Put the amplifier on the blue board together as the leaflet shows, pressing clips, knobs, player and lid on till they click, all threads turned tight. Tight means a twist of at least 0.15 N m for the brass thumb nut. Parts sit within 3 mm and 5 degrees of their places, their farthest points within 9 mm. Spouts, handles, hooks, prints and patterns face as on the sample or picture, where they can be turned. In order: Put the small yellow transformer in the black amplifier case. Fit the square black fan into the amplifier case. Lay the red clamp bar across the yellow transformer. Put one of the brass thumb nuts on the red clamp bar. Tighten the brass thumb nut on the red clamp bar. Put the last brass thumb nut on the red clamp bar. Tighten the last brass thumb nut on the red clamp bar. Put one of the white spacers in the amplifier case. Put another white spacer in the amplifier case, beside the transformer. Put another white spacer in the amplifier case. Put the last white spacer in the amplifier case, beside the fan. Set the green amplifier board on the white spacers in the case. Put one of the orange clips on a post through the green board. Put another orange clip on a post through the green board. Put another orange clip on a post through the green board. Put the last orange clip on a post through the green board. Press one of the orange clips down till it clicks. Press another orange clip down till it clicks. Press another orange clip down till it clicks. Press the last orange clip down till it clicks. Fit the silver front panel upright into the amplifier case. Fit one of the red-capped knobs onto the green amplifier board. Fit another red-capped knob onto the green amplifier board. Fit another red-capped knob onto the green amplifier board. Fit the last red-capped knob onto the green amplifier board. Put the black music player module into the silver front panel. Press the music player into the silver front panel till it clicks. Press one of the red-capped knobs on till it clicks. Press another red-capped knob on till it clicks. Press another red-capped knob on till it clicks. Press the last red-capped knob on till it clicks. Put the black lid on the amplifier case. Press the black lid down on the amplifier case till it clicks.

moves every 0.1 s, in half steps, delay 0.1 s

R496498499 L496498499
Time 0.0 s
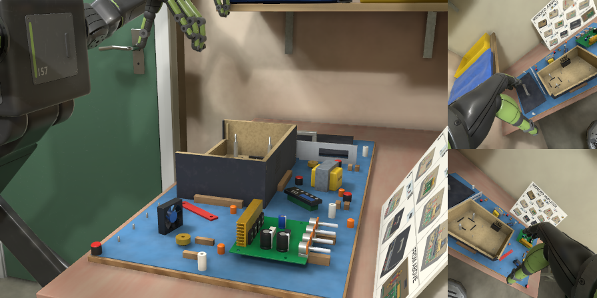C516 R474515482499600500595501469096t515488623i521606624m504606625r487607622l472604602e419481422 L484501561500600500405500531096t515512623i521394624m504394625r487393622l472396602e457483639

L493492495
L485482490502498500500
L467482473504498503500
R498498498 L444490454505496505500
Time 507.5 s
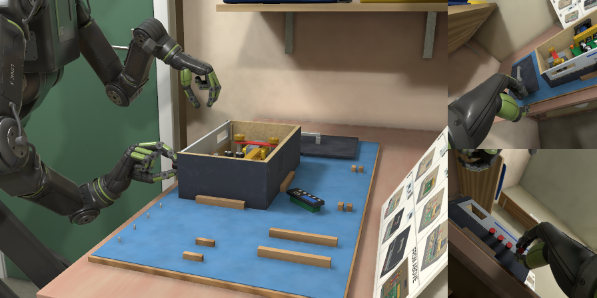C516 R472579494598503479508403523009t515533625i524557626m507558626r490542558l479541553e404552444 L486558566518598498402518511018t515469624i524437626m506437625r490460566l478461559e422559624

R506500499498502498500
R506500499
R506498499
R506498499
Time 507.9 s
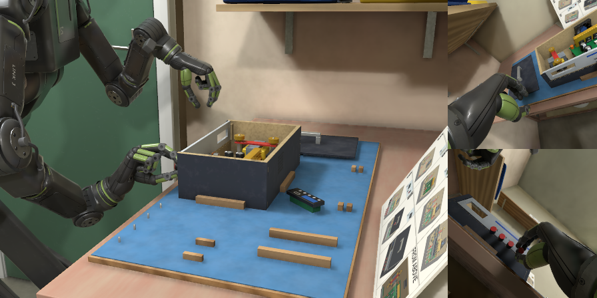C516 R473579494598501478507403524009t515533625i524557626m507558626r490542558l479541553e405553445 L486558566518598498402518511018t515469624i524437626m506437625r490460566l478461559e422559624

R506498499
R504498499
hold
hold
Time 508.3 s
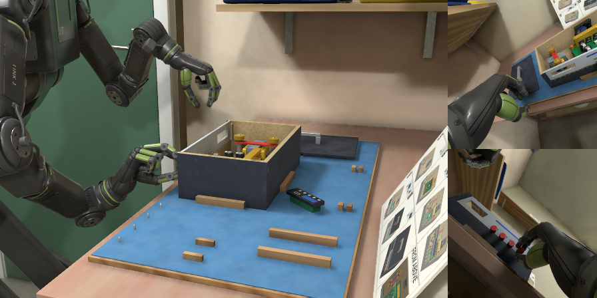C516 R474579493598501478507403524009t515533624i524557626m507559626r490542558l479541553e405553445 L486558566518598498402518511018t515469624i524437626m506437625r490460566l478461559e422559624

hold
R500498500
R502498500
R506498499
R508498499
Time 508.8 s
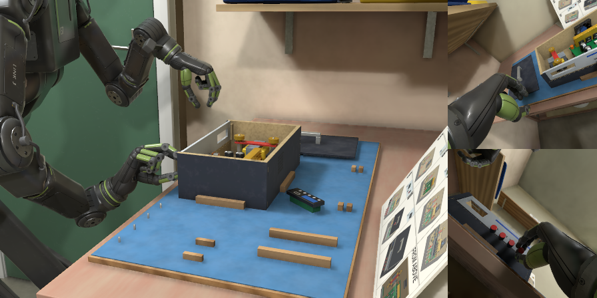C516 R475579493598501478507403524009t515533624i524557626m507559626r490542558l479541553e406553445 L486558566518598498402518511018t515469624i524437626m506437625r490460566l478461559e422559624

R506500499
R504500499
Rt501508497m499495497
Rt501509497m499494497r500500499
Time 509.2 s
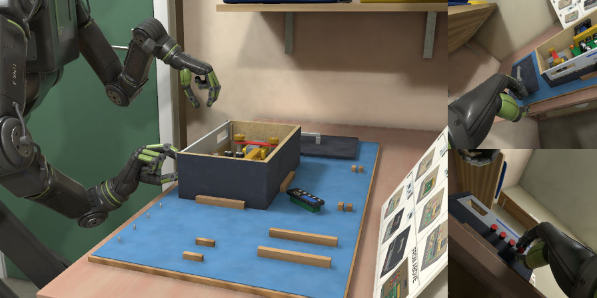C516 R475579493598501478507403524009t515534624i524557626m506559625r490542558l479541553e406553445 L485558566518598498402518511018t515469624i524437626m506437625r490460566l478461559e422559624

Rl500501499
Rr500500498
hold
Rr500501499l500500499
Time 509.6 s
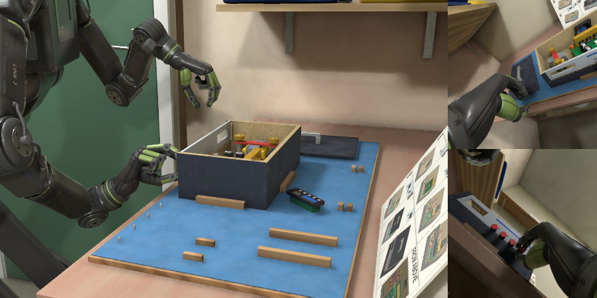C516 R475579493598501478507403524008t515534624i524557626m506558625r490542556l478542552e406553445 L486558566518598498402518511018t515469624i524437626m506437625r490460566l478461559e422559624

R502498500t500507498m500496498
Rt500502500i500499500m500499500r500500501
Rt500499500i500501500m500501500r500499500l500500501
Rt500497500i500503500m500503500
Rt500495500i500505500m500505500
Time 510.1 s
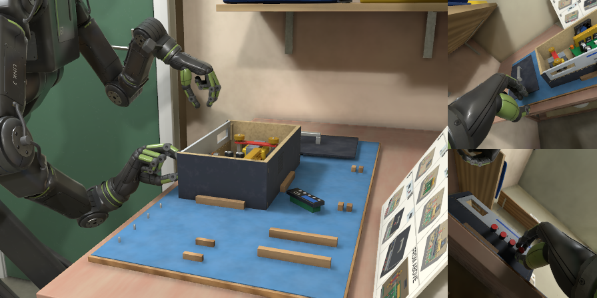C516 R475579493598502478507403524011t515533624i524558626m506559625r490542557l478542551e406553445 L486558566518598498402518511018t515469624i524437626m506437625r490460566l478461559e422559624

Rt500494500i500509500m500506500r500499502l501499503
Rt500497500i500506500r500498506l500499503
Rl501498505
R496498501l500500503
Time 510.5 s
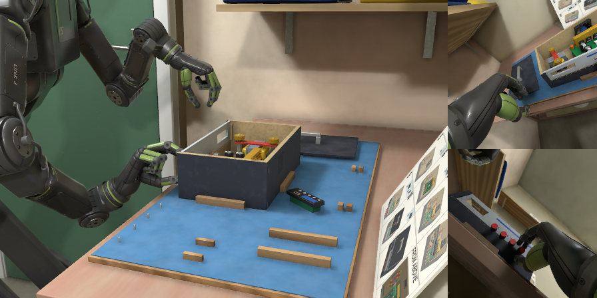C516 R476579493598502478507403524023t515528624i524566626m506566625r490540561l478541554e406553445 L486558566518598498402518511018t515469624i524437626m506437625r490460566l478461559e423559624

R487498504m501500500r500500502l500500502
R479496509t500494500i500506499m501506500r500500502l500500502
R476492511t500491500i500509499m500509500r500500502
R476484511i500508500r500500502
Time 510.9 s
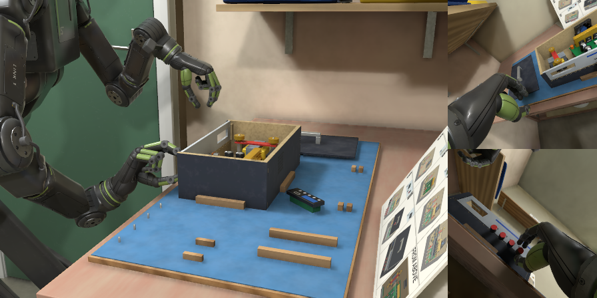C516 R473579494598502478507403524030t515525624i524569625m507569625r490540564l478540558e405553445 L486558566518598498402518511018t515469624i524437626m506437625r490460566l478461559e423559624

R477462509499498504500r500500502
R479438509501498508500l501499501
R492422503500496516500
R509418495499494524500
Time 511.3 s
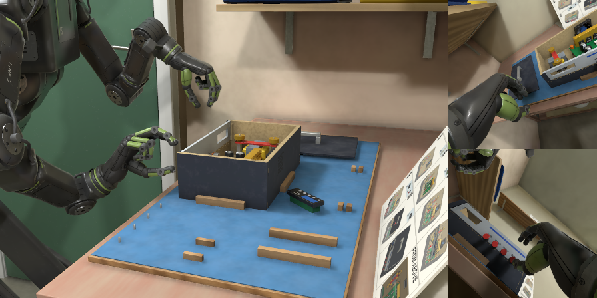C516 R469570495598507479511403523041t515519624i524575625m506575625r490540566l479539559e403546437 L486558566518598498402518511018t515469624i524437626m506437625r490460566l478461559e423559624

R526432488498492530500
R539448483499490534500
R549462481499490534500
R555472480499490534500
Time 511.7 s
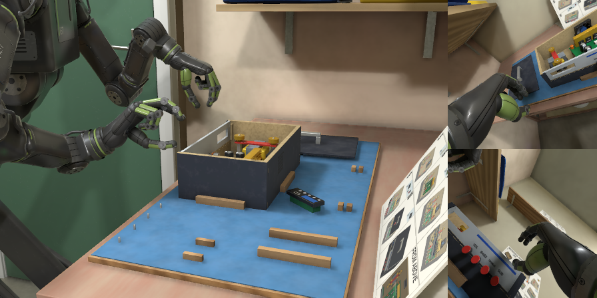C516 R475558492594530485533409526041t515519624i524575625m506575625r490540566l479539559e405531426 L486558566518598498402518511018t515469624i524437626m506437625r490460566l478461559e422559624

R560480478499490536500
R562484476499490536500
R564486475499492536500
R564490473499492536500
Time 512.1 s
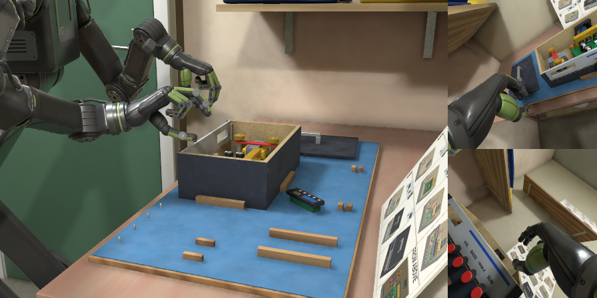C516 R489555487584553490554421530041t515519624i524575625m506575625r490540566l479539559e408516420 L486558565518598498402518511018t515469624i524437626m506437625r490460566l478461559e422559624

R566492473499492536500
R569494471499492538500
R569496471499490538500
R567496471499490536500
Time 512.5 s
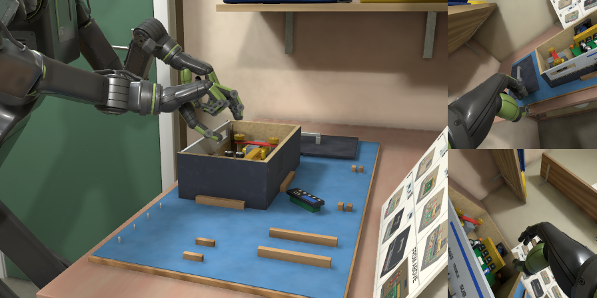C516 R503555481566575494572439534041t515519624i524575625m506575625r490540566l479539560e411507418 L486558566518598498402518511018t515469624i524437626m506437625r490460566l478461559e422559624

R562498474501492535500e532484504
R558500478501492533500
R553502479500492530500
R551504479500494530500
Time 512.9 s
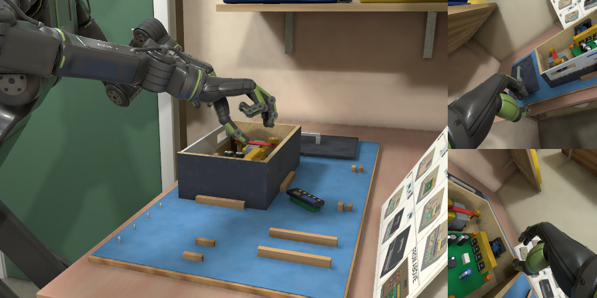C516 R516556475546589497582458539041t515519624i524575625m506575625r490540566l479539560e419504420 L486558566518598498402518511018t515469624i524437626m506437625r490460566l478461559e422559624

R551506479499492532500
R553512479499490534500
R555520480499490534500
R553532481499490536500
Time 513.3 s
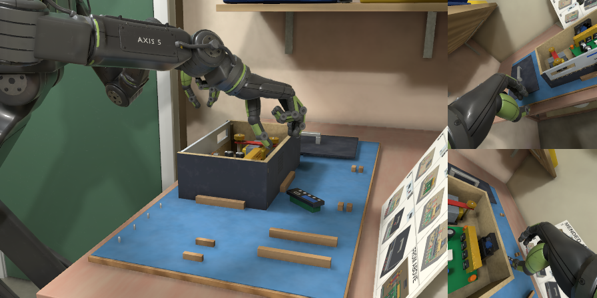C516 R528559470523597499587479544041t515519624i524575625m506575625r490540566l479539560e432504425 L486558566518598498402518511018t515469624i524437626m506437625r490460566l478461559e422559624

R545544484499490532500
R530562488501492524500
R517570492500496516500
R507562495
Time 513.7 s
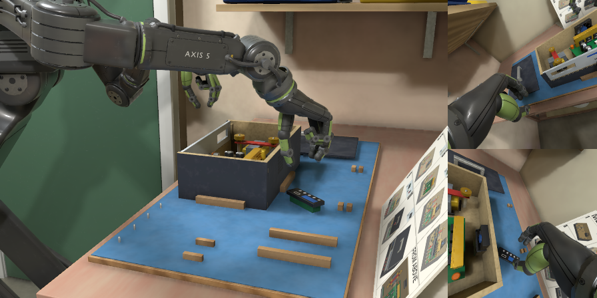C516 R536571467502600500587498549041t515519624i524575625m506575625r490540566l479539560e444509435 L486558566518598498402518510018t515469624i524437626m506437625r490460566l478461559e422559624

R502542498
R498520500
hold
hold
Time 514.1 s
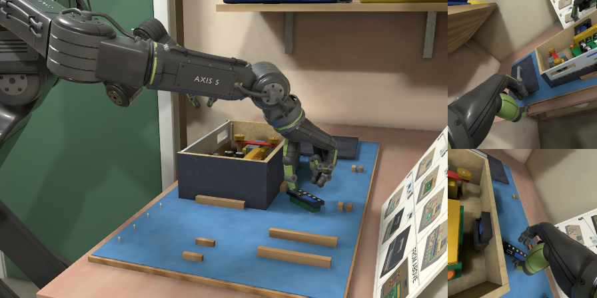C516 R536579466500600500587500550041t515519624i524575625m506575625r490540566l479539560e445512436 L486558566518598498402518511018t515469624i524437626m506437625r490460566l478461559e422559624

hold
hold
R500506502
R500516502500498502500
R498522502
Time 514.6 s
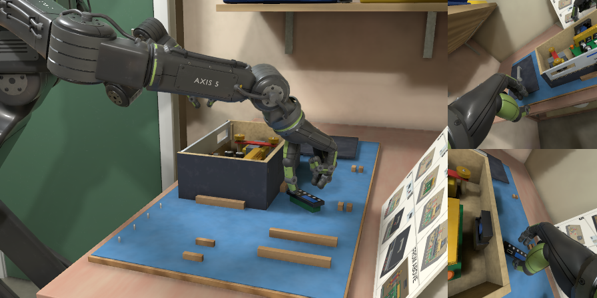C516 R536581466500600500587500550041t515519624i524575625m506575625r490540566l479539560e446513437 L486558566518598498402518511018t515469624i524437626m506437625r490460566l478461559e422559624

R498522500
R498518500
R498510502
R498502502
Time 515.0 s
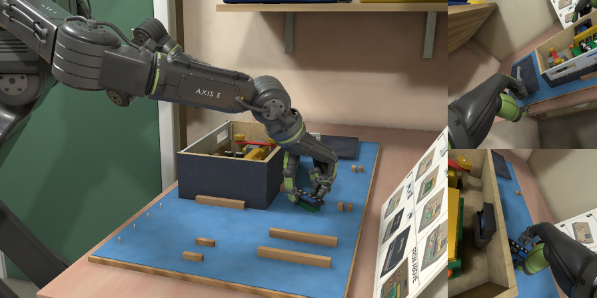C516 R536585466499600500586501550041t515519624i524575625m506575625r490540566l479539560e446515438 L486558566518598498402518511018t515469624i524437626m506437625r490460566l478461559e422559624

hold
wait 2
Rt500505500i500495500m500495500
R498498502
Ri500495500m500495500
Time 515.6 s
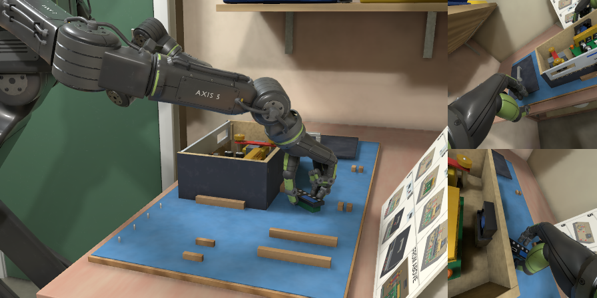C516 R536585466499600500586501550034t515522624i524571625m506571625r490540566l479539560e446515438 L486558566518598498402518511018t515469624i524437626m506437625r490460566l478461559e422559624

Rt500503500i500495500m500495500
Rt500503500i500495500m500496500
Rt500503500i500495500m500495500
Rt500503500i500495500m500495500
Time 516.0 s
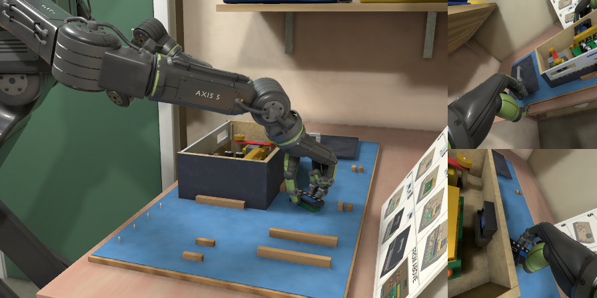C516 R536585466499600500586501550025t515525624i524565626m506565625r490540566l479539560e446515438 L486558566518598498402518511018t515469624i524437626m506437625r490460566l478461559e422559624

Rt500499500i500499500m501500500
Rt500508499i499497499m500498499r500500499l500500499
Rt501516496i499494498m500495497r500500497l500500497
Rt502521494i499491497m499491496l501500497
Rt502519494r500500497
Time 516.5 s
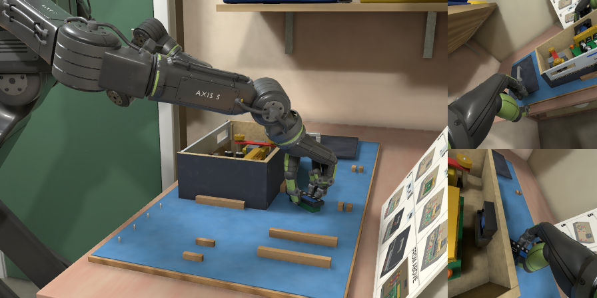C516 R536585466499600500586501550023t515527624i524565625m506565625r490540564l479539557e446515439 L486558566518598498402518511018t515469624i524437626m506437625r490460566l478461559e422559624

Rt502519495i498489497m500490497r500500497l501501498
Rr500500497l500500498
Rr500500497l500500498
Rt502520494r500500497l500500498
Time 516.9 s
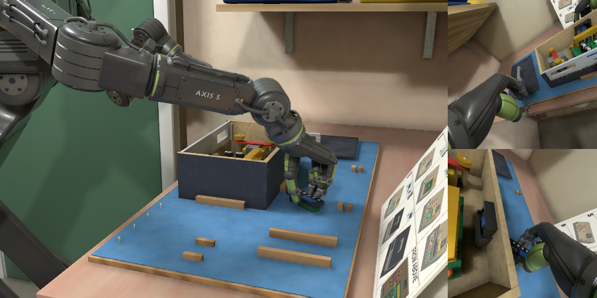C516 R536585466499600500586501550022t515527624i523564625m507564625r490540561l479539555e446515439 L486558566518598498402518511018t515469624i524437626m506437625r490460566l478461559e422559624

R498494500
R498490500i499490497r500501498l500501498
R498482502
R497478504
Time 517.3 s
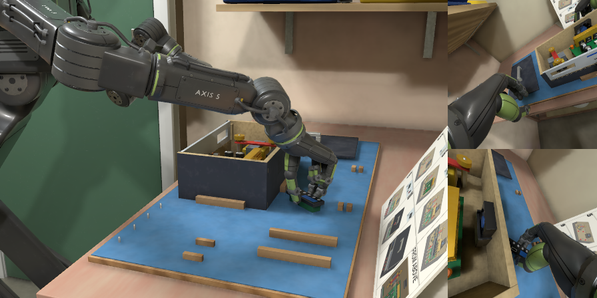C516 R536585466499600500586501550022t515527624i524564625m507564625r491540558l479540552e446515438 L486558566518598498402518511018t515469624i524437626m506437625r490460566l478461559e422559624

R498482502r499501499l500501499
R498486502
hold
Rr500502499
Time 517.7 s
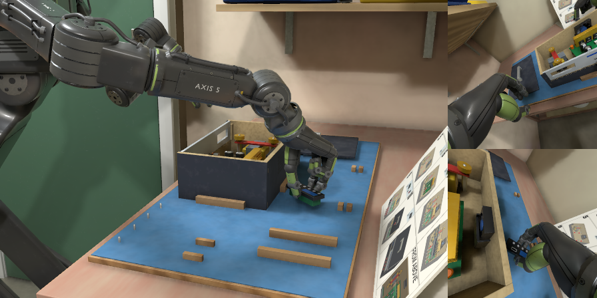C516 R536582466499600500586501550022t515527624i524564625m507564625r490541557l478541551e446513437 L486558566518598498402518511018t515469624i524437626m506437625r490460566l478461559e422559624

hold
hold
R498476502498500500500 L514504500500502498500
R497450504e499472490 L530510500498506498500
R497424508494494499500 L542516500497516493500
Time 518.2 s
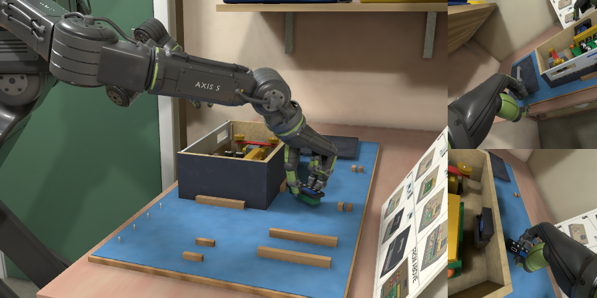C516 R536579466500600499586501550022t515527624i524564625m507564625r490543556l478541551e446511436 L488559565519598498402519512018t515469624i524437626m506437625r490460566l478461559e423559625

R492414515490488499500 L546522501495526489500
R486420524484482498500 L550526501493532489500
R479436533478476499500 L550526501493534489500
R475456537474472498500 L551526499494534487500
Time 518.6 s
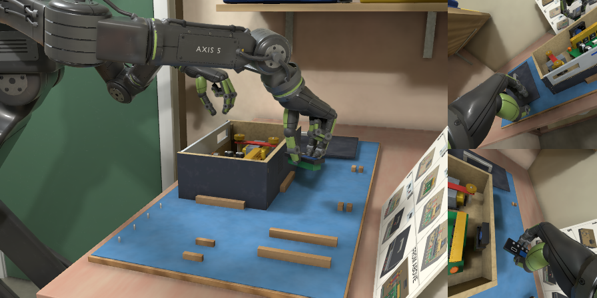C516 R535562469501600490581505559022t515527624i524564625m507564625r490543556l478541551e446504434 L499564565523597491408525530018t515469624i524437626m506437625r490460566l478461559e422556632

R470468538474470498500 L549526499494534487500
R468478540476470497500 L548526501494534487500
R468484542476472497500 L550526501494532487500
R466488544474472498500 L551526499492532487500
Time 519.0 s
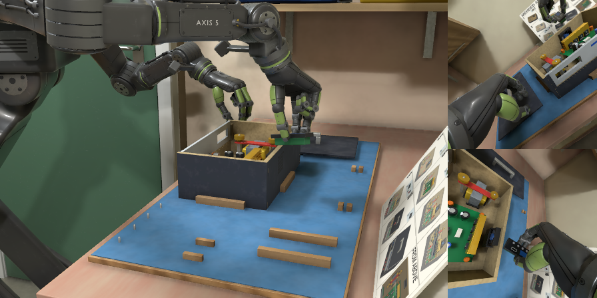C516 R529557477508596473566515573022t515527624i524564625m507564625r490543556l478541551e446501434 L510570564528594481420534550018t515469624i524437626m506437625r490460566l478461559e425551638

R465490546474472498500 L548524501494530487500
R463492547474470498500e516486512 L544522502495518491500
R461494547474470496500 L534518501497508495500
R461496545474472496500 L516508500498504498500
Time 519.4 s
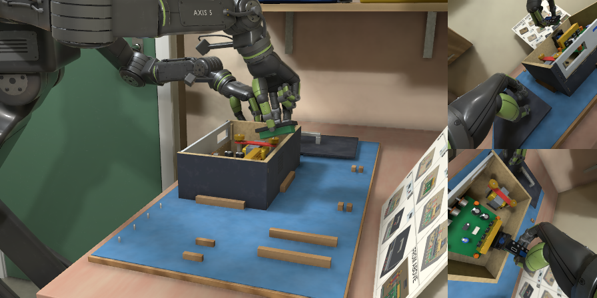C516 R522555486517589457550530582022t515527624i524564625m507564625r490543556l478541551e449498436 L521575564530591473432541561018t515469624i524437626m506437625r490460566l478461559e432546640

R459498545476472499500 L502500500
R459498549476472499500
R461500549474472498500
R461500549474470498500
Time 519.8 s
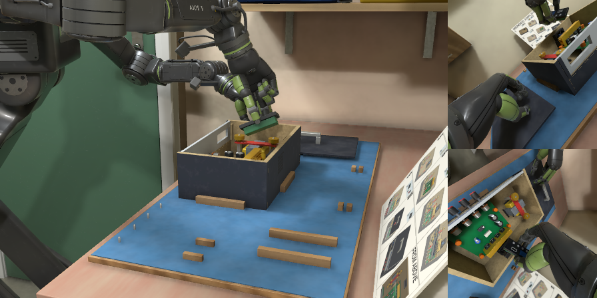C516 R514554495529579446533544583022t515527624i524564625m507564625r490543556l478541551e453498440 L522576564531591472434542562018t515469624i524437626m506437625r490460566l478461559e432546640

R461502547474472498500
R459502545474472496500
R459502545476472497500
R459502545476470499500e530494543
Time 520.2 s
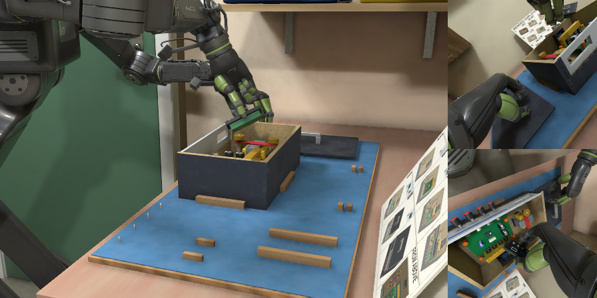C516 R507555505543567440516560579022t515527624i524564625m507564625r490543556l478541551e459497447 L522576564531591472434542562018t515469624i524437626m506437625r490460566l478461559e432546640

R461502545474470498500e532490545
R462504543474472496500
R462504543474472496500
R462504543474472498500
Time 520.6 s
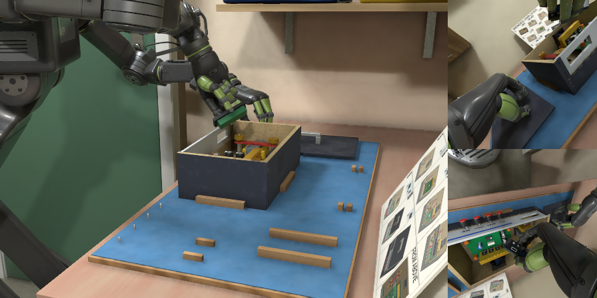C516 R499555514558555440501573568022t515527624i524564625m507564625r490543556l478541551e465496457 L522576564531591472434542562018t515469624i524437626m506437625r490460566l478461559e432546640

R462506541476472499500
R464508539476472497500t503520494m499490496
R466510538474472496500
R467510536474472498500
